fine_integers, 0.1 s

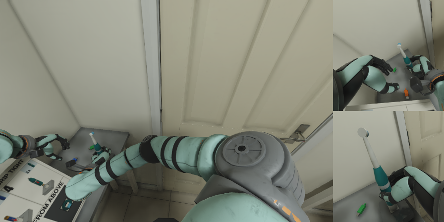R 552 -103 105, 89 -10 -44, -11 -99 0, 20, tips 13 23 104, 19 55 105, 3 57 105. L 533 6 233, -11 -13 -99, -78 63 1, 33, tips 13 -17 104, 21 -62 106, 5 -62 106. Base. Camera 58 -61 677, 54 -55 -64, -71 -71 1
55164,-10312,10471,26174,-1465,16278,2017,1289,2305,10370,1880,5510,10530,313,5654,10516,53309,616,23265,12937,-26918,1010,3252,1302,-1686,10434,2052,-6208,10568,493,-6188,10576,0,0,0

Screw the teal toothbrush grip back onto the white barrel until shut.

55165,-10270,10443,26172,-1453,16254,691,1288,2552,10322,1817,5362,10477,319,5605,10466,53315,656,23259,12938,-26919,1005,3293,1348,-1669,10430,2050,-6211,10566,491,-6190,10573,0,-4,-3
